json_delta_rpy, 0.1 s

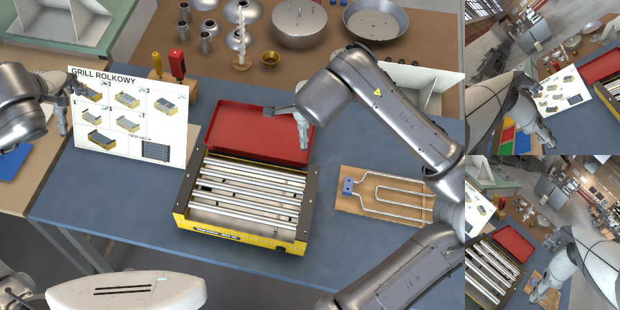R 555 -229 520, 0 0 -100, 100 0 0, 104, tips 9 -10 133, 25 112 135, 7 113 135, -11 113 131. L 577 300 491, 0 0 -100, -100 0 0, 104, tips 9 10 133, 25 -112 135, 6 -113 135, -11 -113 131. Base. Camera -27 -167 1280, 54 9 -84, 10 -99 -4

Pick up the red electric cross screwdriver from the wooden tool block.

{"right": {"position": {"x": 0.4, "y": 0.0, "z": -0.2}}, "left": {"position": {"x": 0.4, "y": 0.0, "z": -0.2}}, "base": {"forward": 10.4, "left": 22.6, "turn_left": -1.5}}
